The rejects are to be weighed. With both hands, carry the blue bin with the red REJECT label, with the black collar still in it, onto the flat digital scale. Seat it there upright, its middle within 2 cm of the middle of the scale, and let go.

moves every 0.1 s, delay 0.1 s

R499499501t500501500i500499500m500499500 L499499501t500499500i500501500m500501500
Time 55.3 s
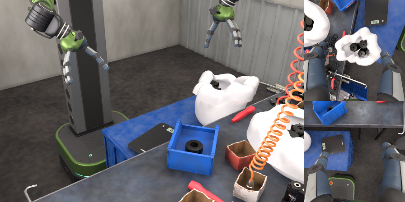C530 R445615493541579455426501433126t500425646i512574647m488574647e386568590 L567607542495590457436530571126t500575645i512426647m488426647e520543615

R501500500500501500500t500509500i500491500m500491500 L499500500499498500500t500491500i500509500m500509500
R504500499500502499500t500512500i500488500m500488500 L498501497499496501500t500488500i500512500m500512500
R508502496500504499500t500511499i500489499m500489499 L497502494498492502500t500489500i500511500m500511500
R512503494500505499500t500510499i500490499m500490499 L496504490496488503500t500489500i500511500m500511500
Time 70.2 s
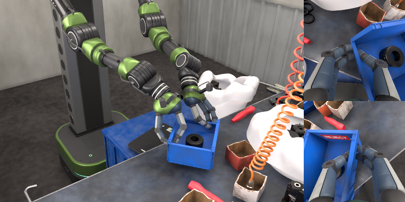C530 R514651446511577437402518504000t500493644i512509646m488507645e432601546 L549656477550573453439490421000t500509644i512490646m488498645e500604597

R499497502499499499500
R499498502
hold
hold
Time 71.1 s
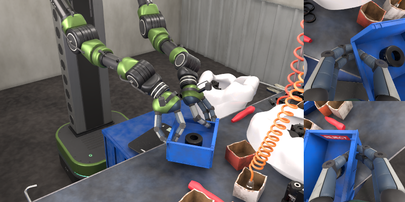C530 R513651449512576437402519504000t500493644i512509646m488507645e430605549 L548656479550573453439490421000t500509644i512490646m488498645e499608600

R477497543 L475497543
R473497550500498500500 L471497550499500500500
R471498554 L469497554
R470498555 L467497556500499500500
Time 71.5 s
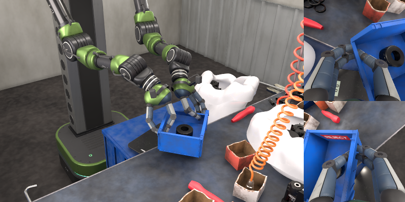C530 R505650463513576437402519502000t500493644i512509646m488507645e420618561 L539656494550572453440489421000t500509644i512490646m488498645e492621616

R470498556500499500500 L467498557
R469498556500498500500 L467498557
R470500556 L467500556500499500500
R470504555 L467504555
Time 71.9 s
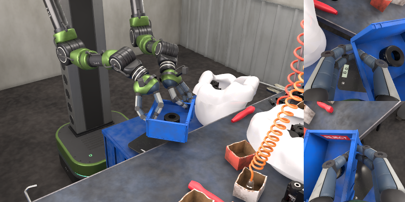C530 R495650481514576437402519501000t500493644i512509646m488507645e409628575 L529655512551572454441490420000t500509644i512490646m488498645e484630634

R474516547 L472516548
R481534535500499500500 L479533535m500512494
R489549521 L487549521
R495558510 L494558510
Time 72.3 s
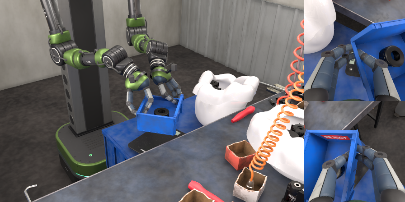C530 R489658493514576437402518500000t500493644i512509646m488507645e399632585 L522664525551572454442490419000t500509644i512490646m488498645e479633647

R498558505 L497558504
R499552503 L498552502
R499541502 L498541501
R500530502 L499530501
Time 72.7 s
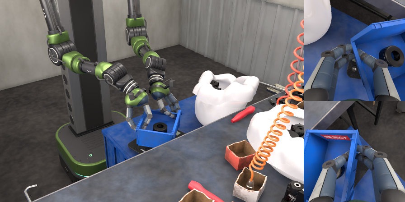C530 R488676494514577437402518500000t500493644i512509646m488507645e398632586 L522682526551573454442490419000t500509644i512490646m488498645e479633648

R500521501 L499521501
R500515501 L499516501
R500510501 L499510500
hold
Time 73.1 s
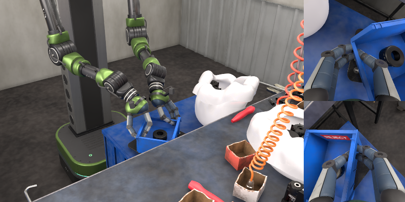C530 R488683494514577437402518500000t500493644i512509646m488507645e398632586 L522688526551573454442490419000t500509644i512490646m488498645e479633647

R500501501 L499501500
hold
hold
L499499501
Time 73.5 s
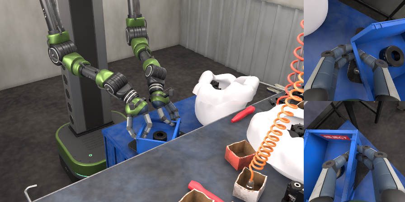C530 R488683494514576437402518500000t500493644i512509646m488507645e398632586 L522689526551572454442490419000t500509644i512490646m488498645e479633647

Rt500518490i500485493m500486493 L499499501500500500500t500483491i500519491m500509496
Rt500506497i500495498m500495498 Lt500494498i500507498m500503499
R500499501t500499500i500501500m500501500 Lt500501500i500499500m500499500
Rt500498500i500502500m500502500 Lt500502500i500498500m500498500
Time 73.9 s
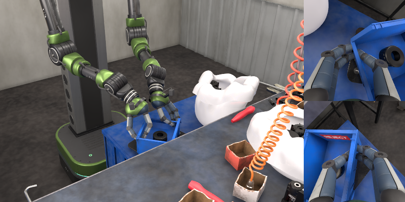C530 R488683494514576437402518500000t500491645i512510646m488508646e398632586 L522689526552572454443490419000t500510644i512489647m488496645e479633647

Rt500497500i500503500m500503500 Lt500503500i500497500m500497500
Rt500497500i500504500m500504500 Lt500504500i500496500m500496500
Rt500487500i500512500m500512500 Lt500513501i500488500m500483501
Rt500482500i500517500m500518500 Lt500517501i500485500m500478501
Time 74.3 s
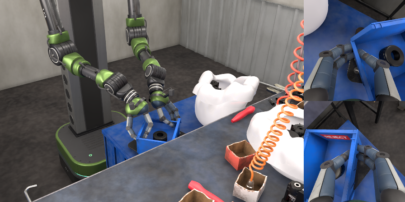C530 R488683494515576437402519500012t500486645i512515646m488514646e398632586 L521689526551572454442490419013t500517645i512483647m488490646e479633647

Lt500513501
Rt500491500i500508500m500509500
Rm500504501 Lm500495500
Lm500498500
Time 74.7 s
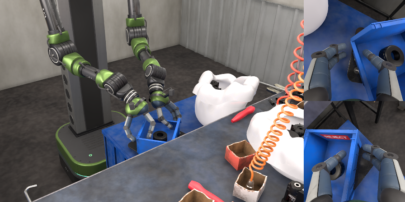C530 R488683494515576437402519500041t500470645i512529646m488529646e398632586 L521689526551572454442490419041t500529646i512472647m488472646e479633647

L499498500
R500495502 L499493500
R500490504 L499485500
R501482506 L500474501
R501476508 L500464501
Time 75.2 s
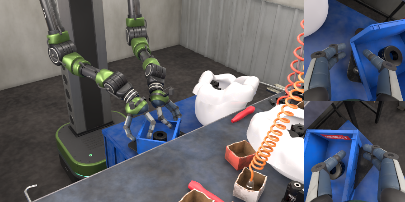C530 R488681495515576437402519500042t500470645i512529646m488529647e398632587 L521686526551572454442490419041t500529646i512471647m488471646e479633648

R501468511 L499456502
R499462515499500499500 L498451505499500500500
R493459521498500498500 L493451513497500499500
R487459526496500497500 L490454522495500498500
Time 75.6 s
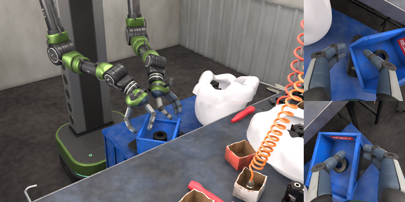C530 R489671498515576437402519500042t500470645i512529646m488529647e395633589 L521672526551572454442489419041t500529646i512471647m488471646e478634651

R483463527495500496500 L487461527494500497500
R483468524495500496500 L488468526494500497500
R486476519496500497500 L490476521496500497500
R490483513496501498500 L493483515497500498500
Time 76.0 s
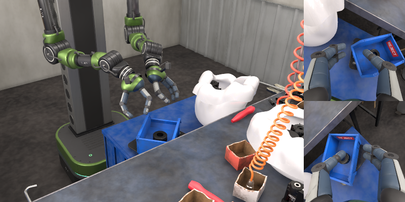C530 R484660507518572433403523498042t500470645i512529646m488529647e388634596 L517660534553568449442486420041t500529646i512471647m488471646e475634660

R494490508 L496490509
hold
hold
hold
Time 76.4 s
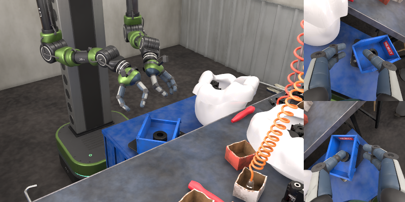C530 R482656509519570431403524499042t500470645i512529646m488529647e386634598 L516656537554566448441485420041t500529646i512471647m488471646e474634663

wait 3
R500501500 L499500500
hold
hold
L500500500
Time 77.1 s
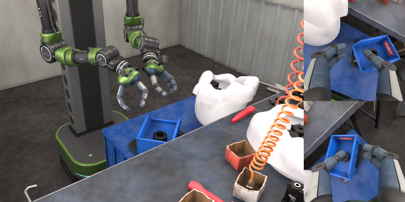C530 R482657509519570431403524499042t500470645i512529646m488529647e386634598 L516657537554566448441485420041t500529646i512471647m488471646e474634663

hold
hold
hold
hold
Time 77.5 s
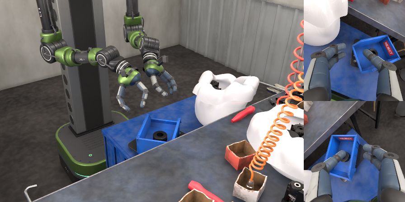C530 R482657509519570431403524499042t500470645i512529646m488529647e386634598 L516657537554566448441485420041t500529646i512471647m488471646e474634663

hold
hold
hold
hold
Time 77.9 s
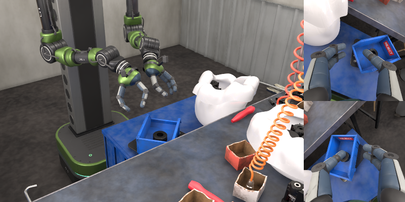C530 R482657509519570431403524499042t500470645i512529646m488529647e386634598 L516657537554566448441485420041t500529646i512471647m488471646e474634663

done
